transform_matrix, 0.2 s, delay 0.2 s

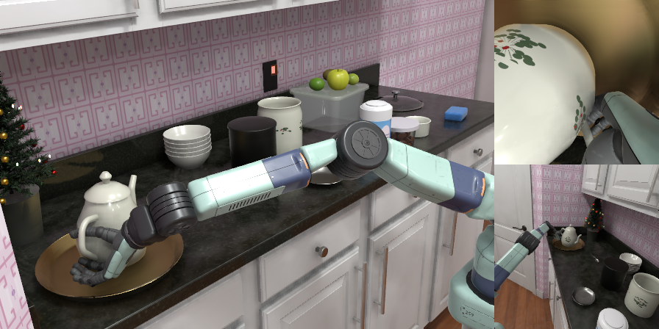R 738 -543 78, 56 -83 2, 1 -2 -100, 50, tips 13 14 124, 22 78 125, 4 80 125, -13 80 121, -28 82 109. Camera 1059 313 583, -62 -69 -38, -73 68 -5
matrix: -0.828 0.007 0.560 0.738 -0.560 -0.020 -0.828 -0.543 0.006 -1.000 0.021 0.078; gripper: 0.050; thumb: 0.013 0.014 0.124; index: 0.022 0.078 0.125; middle: 0.004 0.080 0.125; ring: -0.013 0.080 0.121; little: -0.028 0.082 0.109

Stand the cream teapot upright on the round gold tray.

matrix: -0.828 -0.004 0.561 0.738 -0.561 -0.002 -0.828 -0.542 0.004 -1.000 -0.001 0.073; gripper: 0.052; thumb: 0.015 0.012 0.124; index: 0.022 0.079 0.126; middle: 0.004 0.080 0.126; little: -0.027 0.081 0.109
